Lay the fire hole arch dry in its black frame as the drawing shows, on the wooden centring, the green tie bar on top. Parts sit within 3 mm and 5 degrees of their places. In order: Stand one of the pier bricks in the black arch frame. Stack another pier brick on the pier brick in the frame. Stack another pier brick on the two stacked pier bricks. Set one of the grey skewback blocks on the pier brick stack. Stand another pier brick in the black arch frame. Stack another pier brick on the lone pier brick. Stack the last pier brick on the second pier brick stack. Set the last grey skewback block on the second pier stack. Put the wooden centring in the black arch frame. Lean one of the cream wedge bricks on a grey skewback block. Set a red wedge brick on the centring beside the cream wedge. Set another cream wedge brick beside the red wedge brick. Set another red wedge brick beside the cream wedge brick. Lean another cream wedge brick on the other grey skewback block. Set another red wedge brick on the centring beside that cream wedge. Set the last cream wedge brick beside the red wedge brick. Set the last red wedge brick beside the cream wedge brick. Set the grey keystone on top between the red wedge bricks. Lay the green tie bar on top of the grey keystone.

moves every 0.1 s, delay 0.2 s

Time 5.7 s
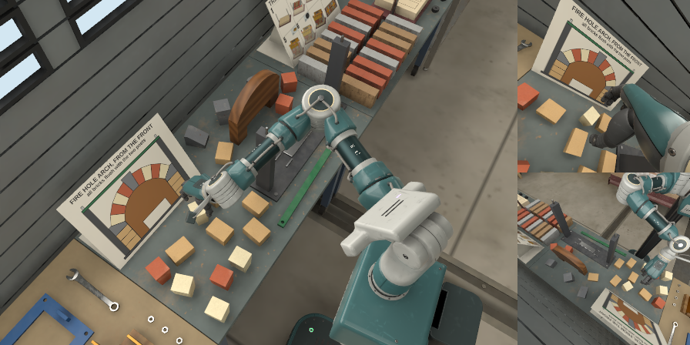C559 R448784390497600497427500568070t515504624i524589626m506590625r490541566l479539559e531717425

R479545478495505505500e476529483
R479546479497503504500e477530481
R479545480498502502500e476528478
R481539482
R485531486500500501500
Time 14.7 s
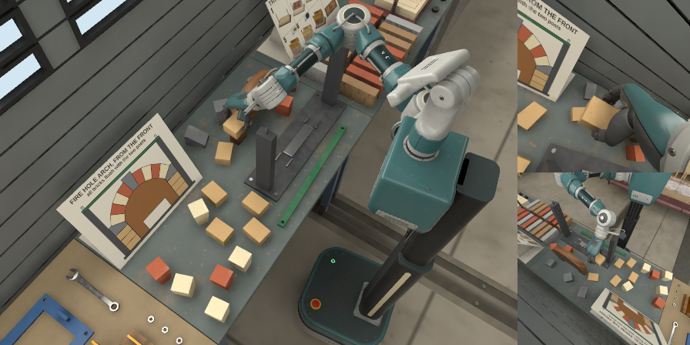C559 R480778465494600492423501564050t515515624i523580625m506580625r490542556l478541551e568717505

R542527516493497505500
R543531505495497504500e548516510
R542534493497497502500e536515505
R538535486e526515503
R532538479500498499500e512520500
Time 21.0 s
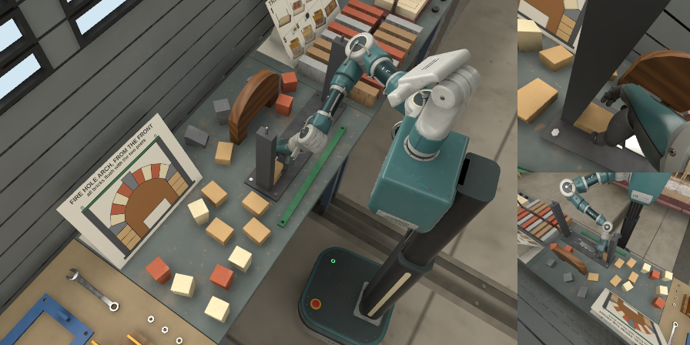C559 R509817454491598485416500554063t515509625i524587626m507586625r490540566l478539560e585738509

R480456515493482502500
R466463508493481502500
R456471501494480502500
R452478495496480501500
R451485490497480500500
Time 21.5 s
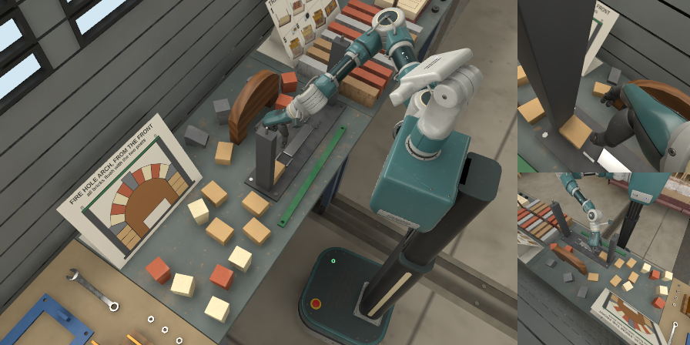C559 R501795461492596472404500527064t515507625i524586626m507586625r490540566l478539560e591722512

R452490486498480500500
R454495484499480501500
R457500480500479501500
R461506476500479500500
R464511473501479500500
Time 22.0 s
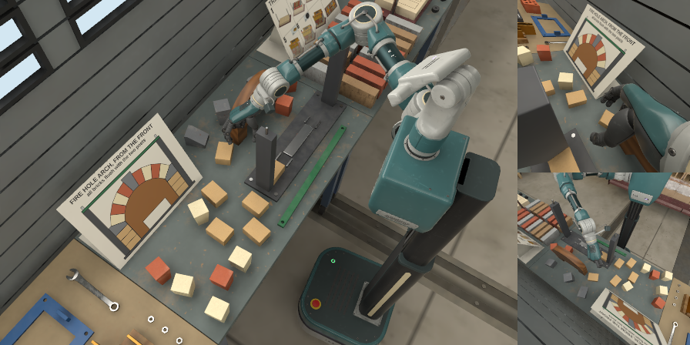C559 R476789456503594467400500492064t515507625i524586626m507586625r490540566l478539560e568719505

R468515471501479501500
R473520470502479502500
R477525470502480502500e463530466
R480530470502480501500e464529461
R482536472502480502500e467531457
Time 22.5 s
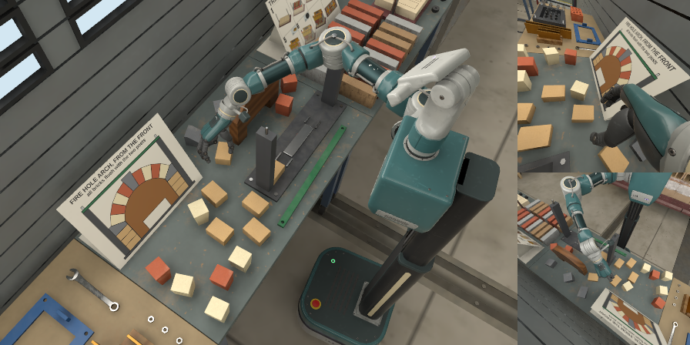C559 R459796443514595471410500457064t515507625i524586626m507586625r490540566l478539560e548733491

R487540476502481502500
R492539483502484502500
R497530490502489502500
R500516496
hold
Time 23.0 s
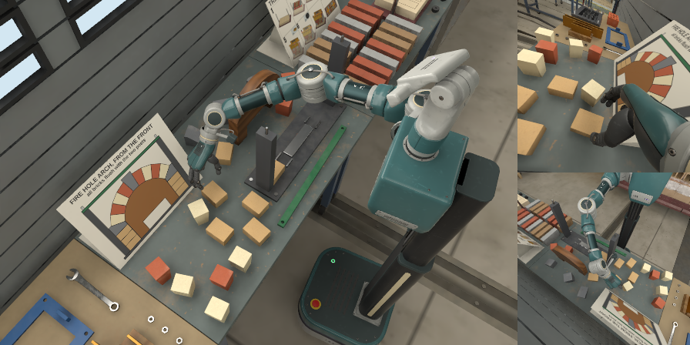C559 R452815432520596479428500431064t515507625i524586626m507586625r490540566l478539560e535747472

R501499500500500500500
hold
hold
hold
hold
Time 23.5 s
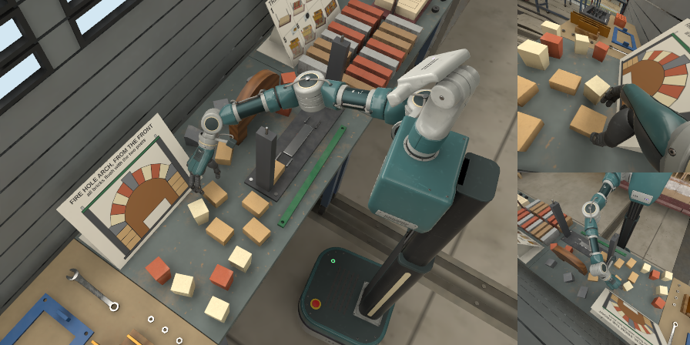C559 R452818432519596480429499429064t515507625i524586626m507586625r490540566l478539560e535748471

R503510500500501500500
R505521501
R506527500500501500500
R504524498
R503520497
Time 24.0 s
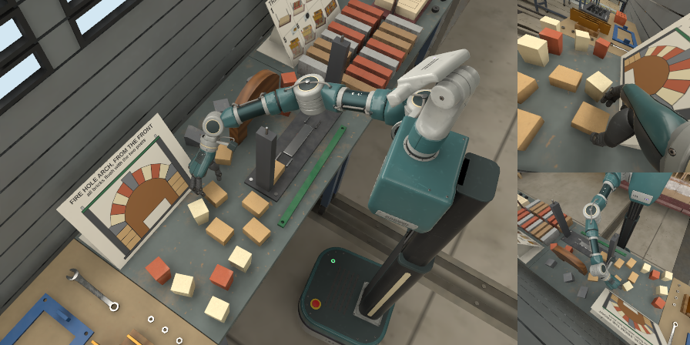C559 R453825433520596480429500430064t515507625i524586626m507586625r490540566l478539560e536752469

R502515497
R502508498
hold
hold
R501499499
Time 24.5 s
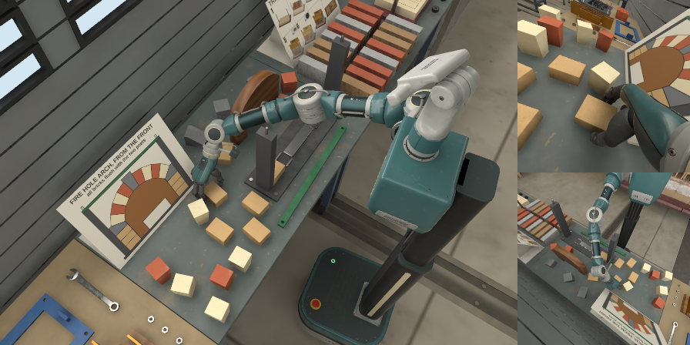C559 R454831432519596480428499430064t515507625i524586626m507586625r490540566l478539560e536756466

hold
Rt500505500i500495500m500494500
Rt500511500i500490500m500489500
Rt500511500i500489500m500488500
Rt500511500i500501500m500501500
Rt501512498i500495499m500495498r500501498l500500499
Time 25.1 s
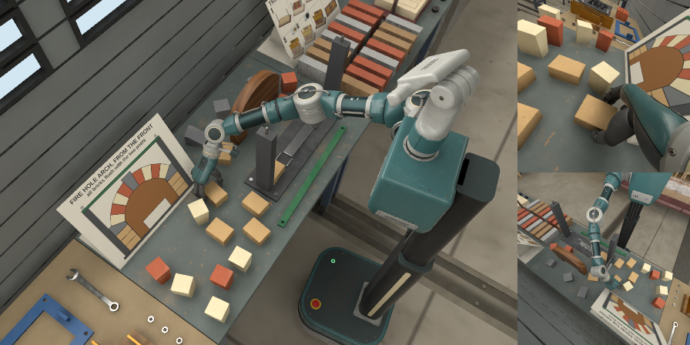C559 R454831432519596480428499430052t515512625i524580626m507580626r490540566l478539560e536756465

Rt502527494i499488498m499488496r500500497l501500497
Rt503536489i498479496m499479493
Rm499480494r500500497
Rt503538489i498478496m499478494r500500497l501501497
hold
Rr500500497
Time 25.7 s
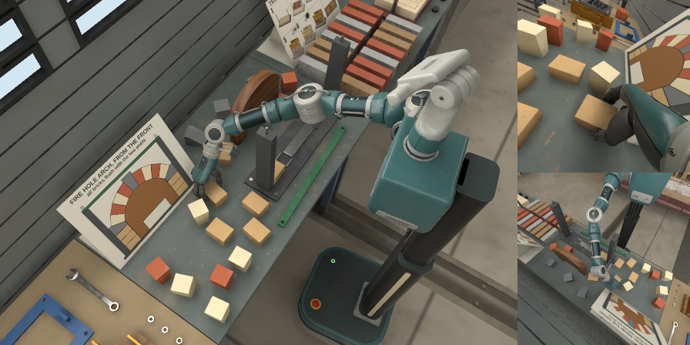C559 R454831432519596480428500430050t515515624i523580625m506580625r490540563l479539557e536756466

Rr500501497l500500498
hold
R501497499r500501497l500500498
R502488502e500492508
R503476506e503485517
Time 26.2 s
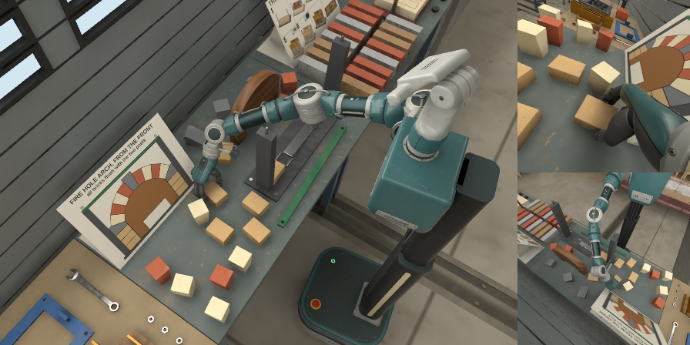C559 R454831432519596480428500430050t515515624i523579625m506579625r490541559l479540553e536756466

R506465517500502500500i499480496r500501499l500501499e508480528
R510460526500505500500e515478536
R515459535500511500500e525475545
R521459538499515500500r499501499l500501499e533473548
R527461539499518499500e539471547
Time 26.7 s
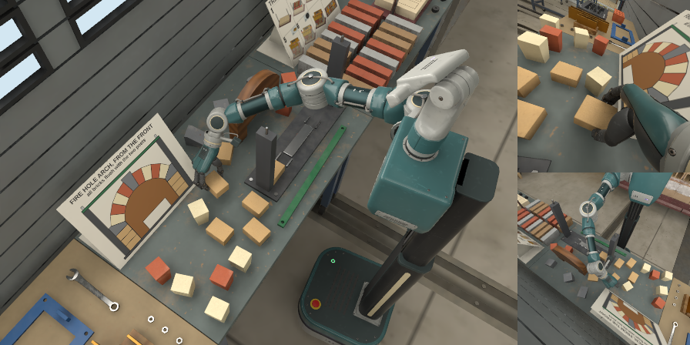C559 R456818440518596479425500433050t515514624i524579625m506579625r490542557l478541551e543746482

R530461536499519499500e543468543
R534462532500520499500
R536462530500520499500
R539465527500520499500
R540467524500520499500
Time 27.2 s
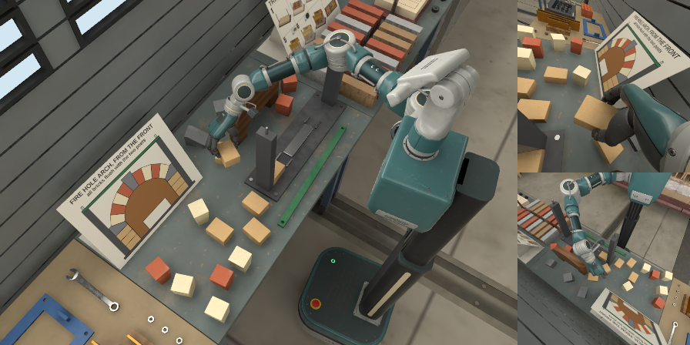C559 R471798459511596474408500461050t515514624i524579625m506579625r490542556l478542551e566729504

R540472519500520499500
R539477515500520500500e547478512
R539485509500521500500
R538492503500521499500
R535503495499521499500
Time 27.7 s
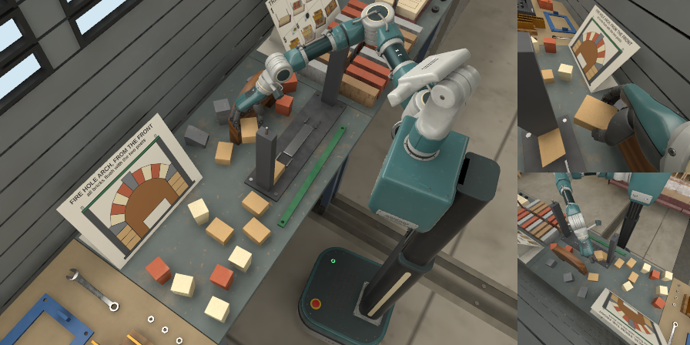C559 R490785470501596472400500495050t515514624i524579625m506579625r490542556l478542551e591717512

R531513488500520499500
R528526481500520499500
R524535476500521500500
R520543473500520500500
R516546472501519500500e478533496
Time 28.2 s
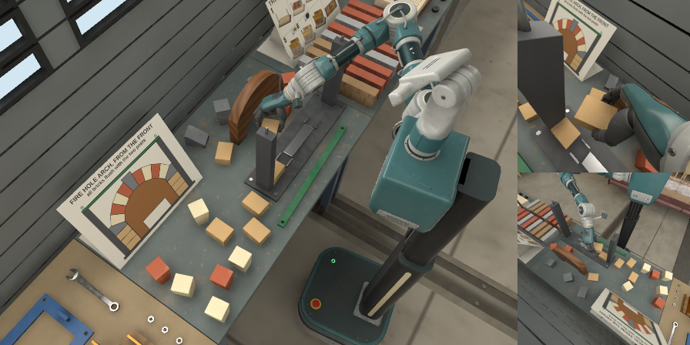C559 R506791466492596473405501531050t515514624i524579625m506579625r490542556l478542551e601723513

R511543477501516501500e476531494
R506536484500512501500e481526494
R503522492500507500500e490516496
R502508497500503500500e497506498
hold
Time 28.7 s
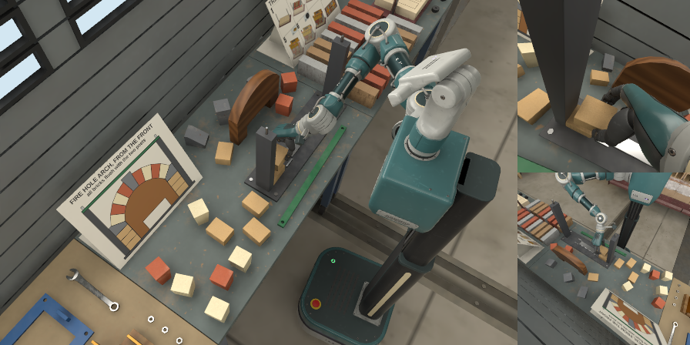C559 R512812456485596477417500556050t515514624i524579625m506579625r490542556l478542551e591737511

hold
hold
R497504497498499500500
R494508495497499501500
R493510493497499501500
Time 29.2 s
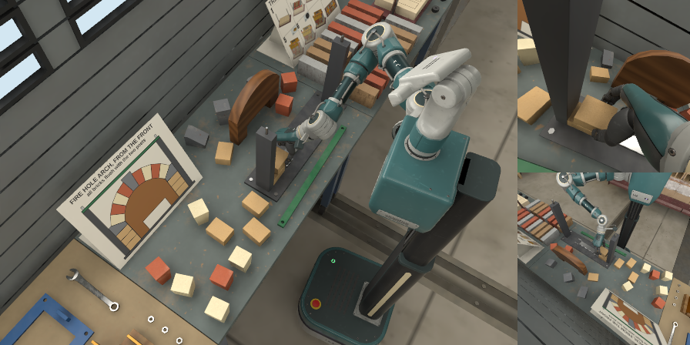C559 R512813456485596477418500557050t515514624i524579625m506579625r490542556l478542551e590738511

R495507493
R497506494499500500500
R498504496499500500500
R498503497
R499502497
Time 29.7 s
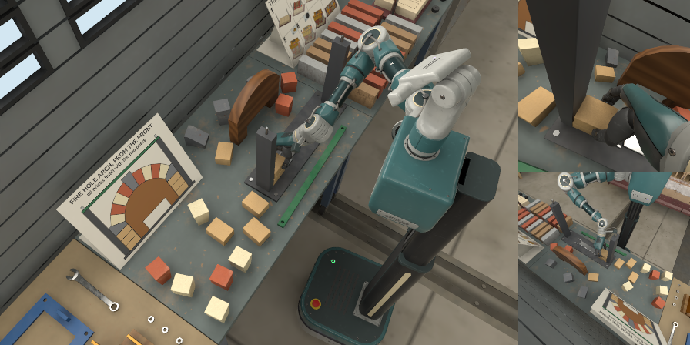C559 R509818453484595474417502556050t515514624i524579625m506579625r490542556l478542551e588741509

hold
Rt504539488i498480496m500480495r500501500
hold
hold
R500499499500500500500
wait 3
R501499499
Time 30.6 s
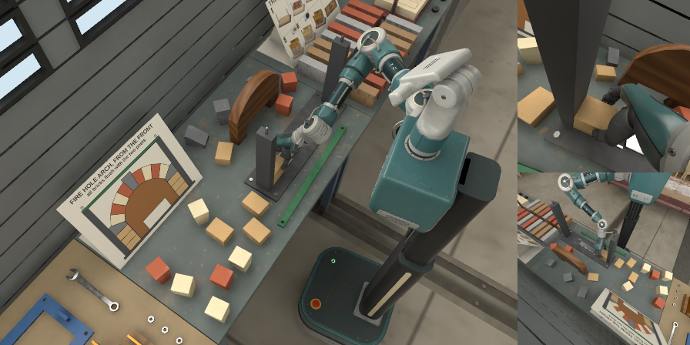C559 R509819453484595473417502556050t514514624i523579625m506579625r490543556l478542551e587741509

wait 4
R500500498t502521497i499490499m500490498
Rt499500500i500499500m500499500
Rt500499500i500501500m500501500
Rt500499500i500502500m500502500
Rt500499500i500502500m500502500
Rt501498500i500503500m500503500
Rt501492499i500508500m500508500r500498503l500499503
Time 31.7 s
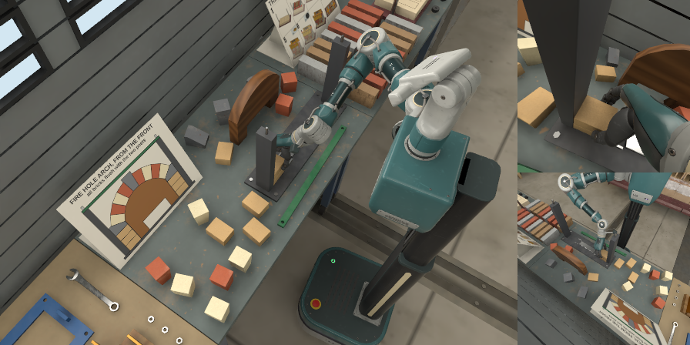C559 R508819453484595473417502556056t514511625i523581625m506582625r490543556l478542551e588741509

Rt501491500i500509500m500509500r500497504
Rt501494500i500506500m500506500r500498506l501498506
Ri500501500m500502500r500500504l500499504
R501499499t500501500r500500503l500500503
Rr500500502l500500502
Rt500501500r500500502
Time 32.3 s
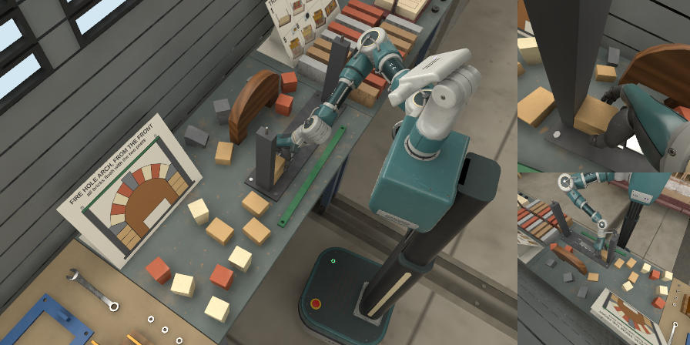C559 R509819453484595473417502556071t515503624i523589626m506590625r490541562l478540557e588741509

Rr500500502
Rr500500502l501500501
R500498499
R501490500
R501479502r500500501l500499501
R500468510
R498462519501498500500
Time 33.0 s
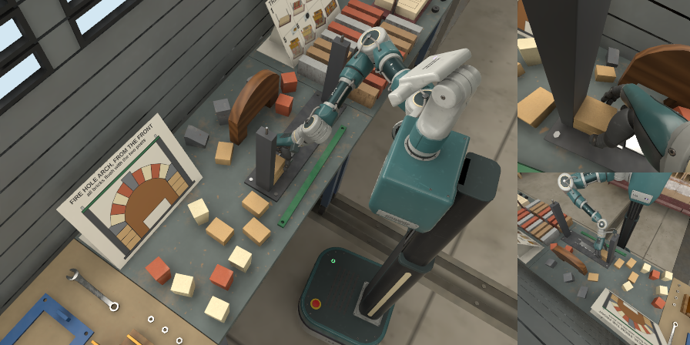C559 R509816454484595473417502556071t515504624i523589626m506590625r490540565l479540559e589739510

R492459527502494499500e520468507
R484459531504490498500e513465505
R471464529506486497500
R460469523507484497500
R451477515508484497500
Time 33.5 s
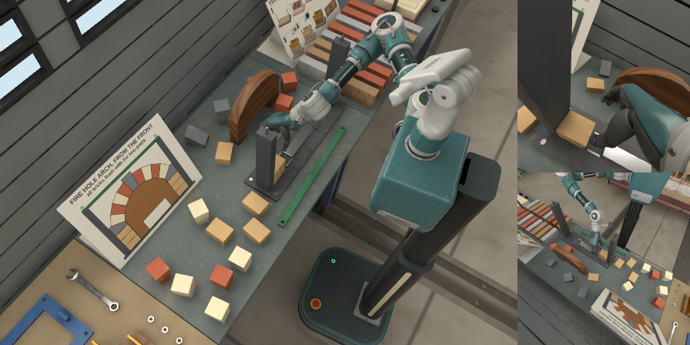C559 R505797466488596475412501548071t515504624i523589626m506590625r490540566l478539559e595724513

R447483509510486497500
R445493503511487497500e447487485
R446503500513489498500e446491481
R452520499514491498500
R462535498514493498500
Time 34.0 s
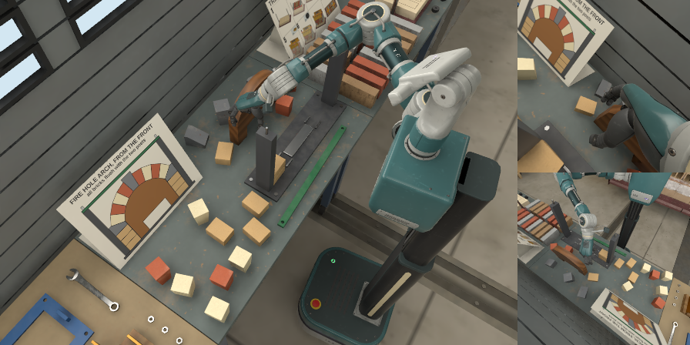C559 R479789473499599488403502524071t515504624i523589626m506590625r490540566l478539559e572717507

R475547497513495499500
R486552497512497500500e472528482
R495549498509498500500e480526485
R499540498506499500500e487523489
R501523498e494515494
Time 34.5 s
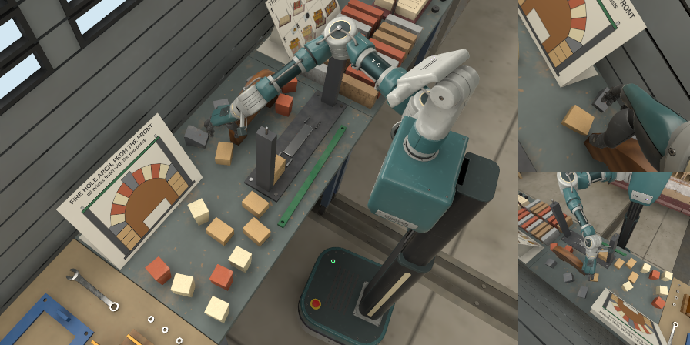C559 R464809473503599510401501515070t515504624i523589626m506590625r490540566l478539559e554726497

R501511498
R500499499
hold
hold
R502511500500501501500
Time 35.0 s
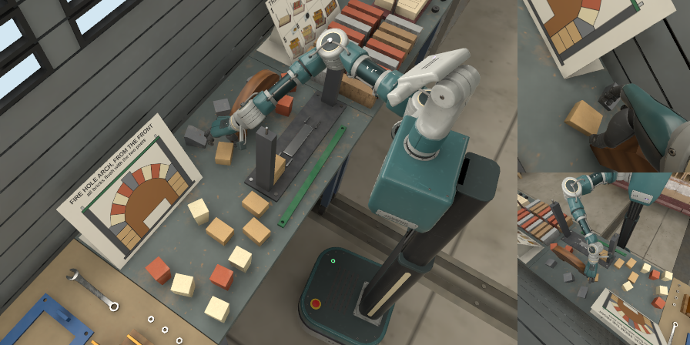C559 R464817473502599514401500514071t515504624i523589626m506590625r490540566l478539559e553730496

R503522501
R503528501500501500500
R501524500
R501520499
R501515499e496509495
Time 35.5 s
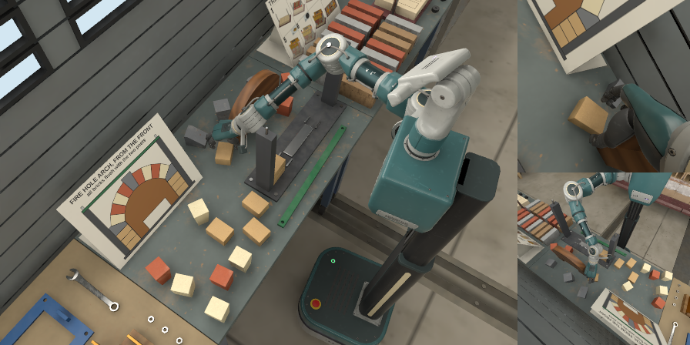C559 R464826474502599514401500515071t515504624i523589626m506590625r490540566l478539559e552737494

R501508499
hold
R501500499
hold
hold
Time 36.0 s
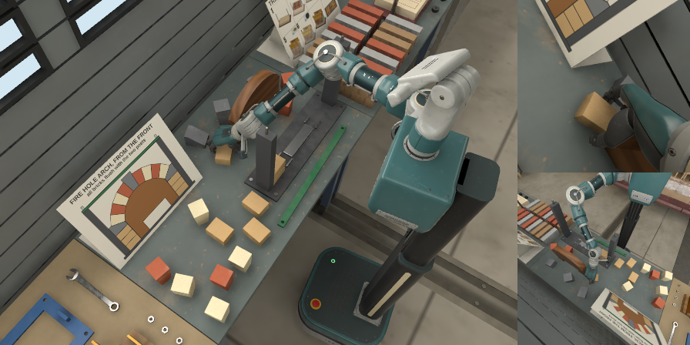C559 R464831474502599514401500515071t515504624i523589626m506590625r490540566l478539559e552739493

Rt500506500i500495500m500494500
Rt500511500i500489500m500489500
Rt500512500i500489500m500488500
Rt500511500
Rt500499500i501500500m500500499
Rt501513498i500494499m500494498r500500498l501500499
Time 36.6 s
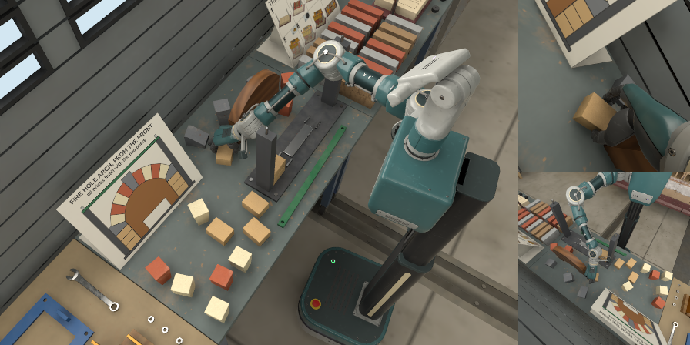C559 R464831474502599514401500515054t515512625i524581626m506581625r490540566l478539559e552739493

Rt502528494i499486498m499487496r500500497l501500497
Rt503538490i498480497m499481495
Rr500500497
Rt503538489i498478496m500479495r500500497l501501497
hold
Rr500500497
Rr500501497l500500498
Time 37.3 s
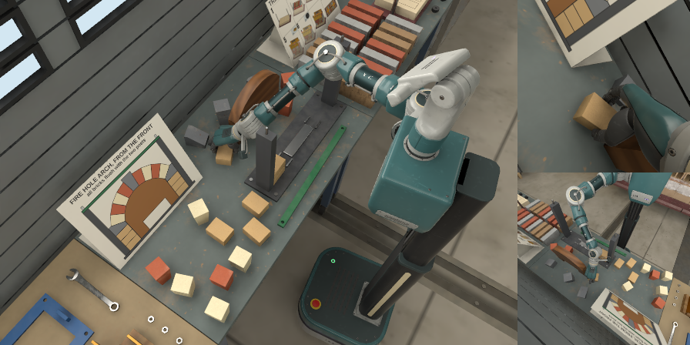C559 R464831474502599514401500515050t515515624i523579626m507579625r490540561l479540555e552739493

R500497499
R499488498t503539488r500501497l500500498
R497475497
R494461495
R492452493r500501499l500501499e496472502
R491446492e497467502
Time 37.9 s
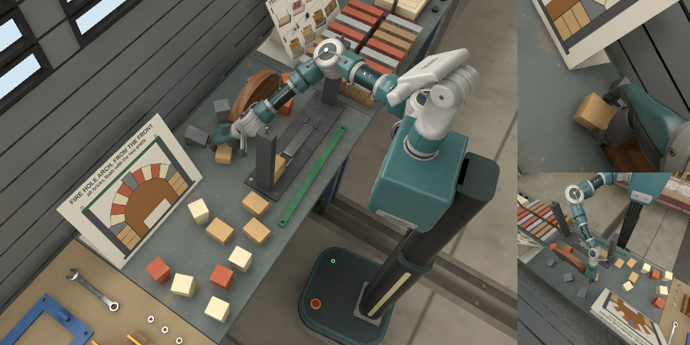C559 R463825474502599514401500515050t515514624i523579626m507579625r490541557l479540552e552734494

R494442492e498465502
R502443493500501500500r499501499l500501499
R510442494501502500500
R522447496501504500500
R531451497502505500500e522471512
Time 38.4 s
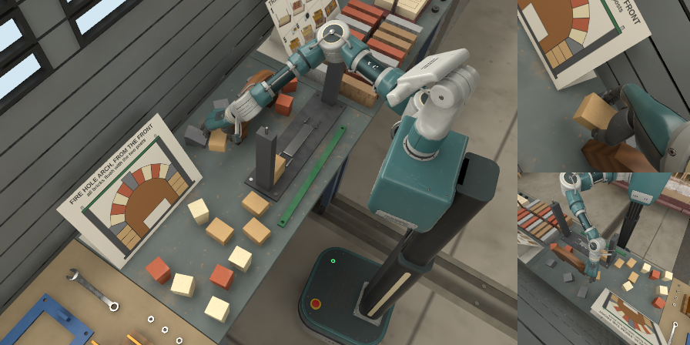C559 R461799471502599514401499516050t515515624i523579626m507579625r490542556l478541551e554718497

R540458498501506499500e528474514
R545464498501506499500e531478514
R551474497501507499500e533486514
R554483496501508499500e531491512
R555497492501510499500e527498511
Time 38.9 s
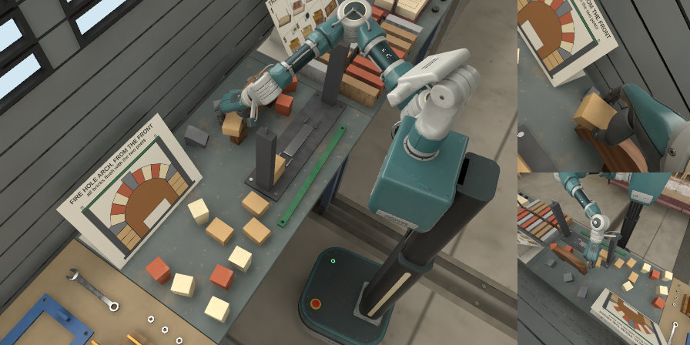C559 R479777470503599516403499525050t515515624i523579626m507579625r490543556l478542551e569706504

R552511488500511500500e519505508
R544529482500511499500
R534540479499511499500
R524547477499511500500
R518548478498510501500e477529493
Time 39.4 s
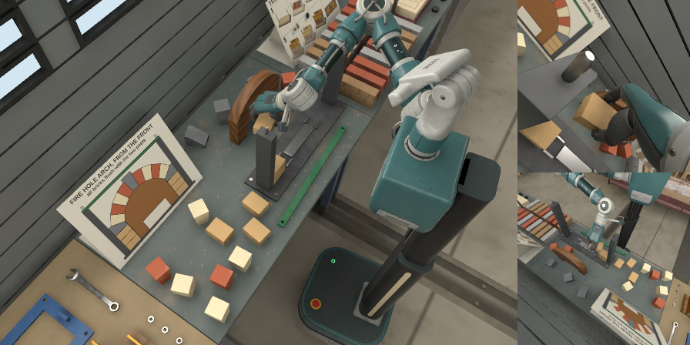C559 R504782465506599516409499541050t515515624i524579626m507579625r490543556l478542551e574710507

R513543480498510501500
R509534484499509500500
R505520490499506500500
hold
R501499499
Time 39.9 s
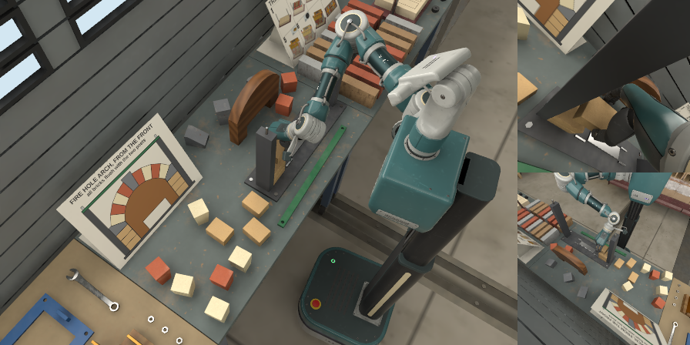C559 R511803456508599512417500556050t515515624i524579626m507579625r490543556l478542551e564724503

hold
hold
R497504495499499500500
R494508491498498501500
R493510490
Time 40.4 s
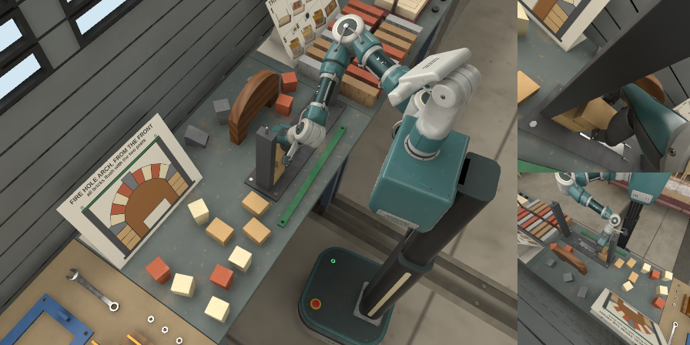C559 R511804456508599512418500557050t515515624i523579626m507579625r490543556l478542551e564724503

R495508491499499500500
R497506493499499500500
R498504495e497501498
R499503496e496500497
R498502496
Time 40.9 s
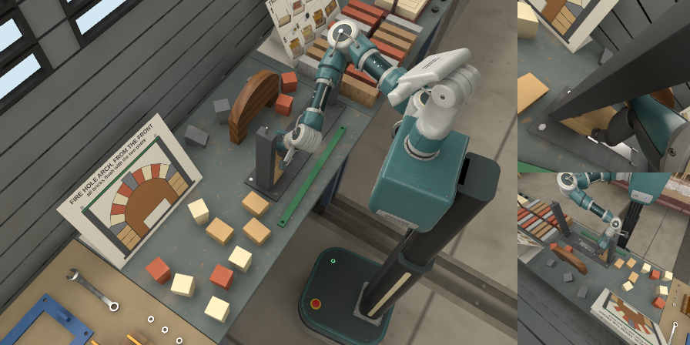C559 R509809452507599509417501555050t515514624i523579626m507579625r490543556l478542551e561727501

R498501496
hold
hold
R500499498500500500500
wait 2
R500499498
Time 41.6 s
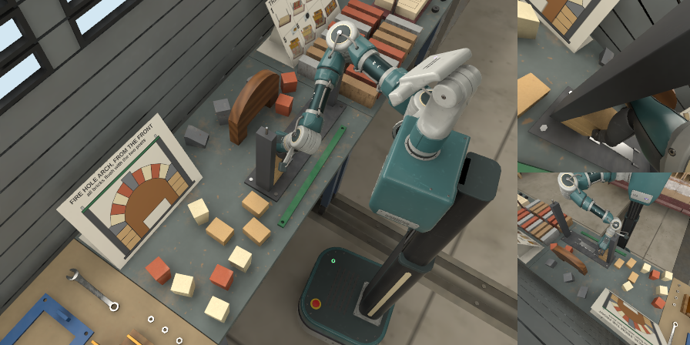C559 R508809452507599509417501556050t515514624i523579626m506579625r490543556l478542551e560727501

R500500498t503525495i499488498m500488497
Rt500504500i500498500m500498500
Rt500499500i500501500m500501500
Rt500499500i500502500m500502500
Rt500499500i500502500m500502500
Rt501499500i500503500m500502500
Rt501493500i500507500m500506500r500499502l500499502
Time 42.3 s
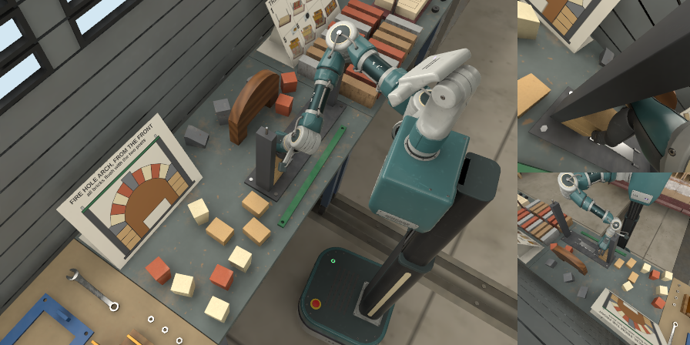C559 R508810452507599509417501555055t514511624i523581626m506581626r490543556l478542551e560727501

Rt501491500i500510500m500510500r500499504l500499503
Rt500493500i501507500m500507500r501497505l501498506
Rt500498500i501502500r500499506l501499504
hold
Rr500500504l500500502
